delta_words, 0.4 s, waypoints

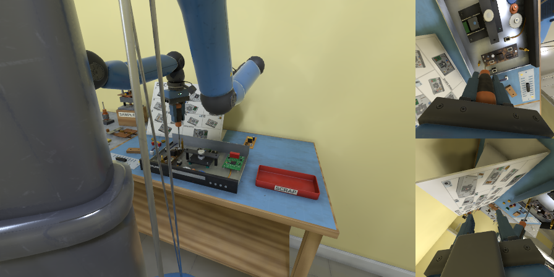R 36 194 896, -68 60 43, 12 66 -74, 50. L -125 270 772, 0 100 0, -76 0 -65, 30. Base. Camera 436, 0 43 90, 100 -1 0

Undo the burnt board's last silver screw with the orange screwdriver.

R right 0 L right 0 cw 51 close 29 B500500500
